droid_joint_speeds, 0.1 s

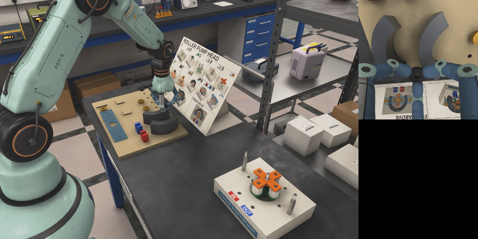R joints -7 33 98 -1 43 -31, 512 63 89, 1 1 -100, 78 62 1, 20, tips 0 -20 132, 14 8 132, -16 8 131. Torso joints 302. Base. Camera -112 -650 691, 58 58 -58, 70 -72 -3

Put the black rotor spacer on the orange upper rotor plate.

[0.45, -0.15, 0.18, 0.07, -0.03, -0.50, 0.96, 0.000, 0.000, 0.000, 0.000, 0.000, 0.000, 0.000, 0.000, 0.000, 0.000, 0.000, 0.000, 0.00]
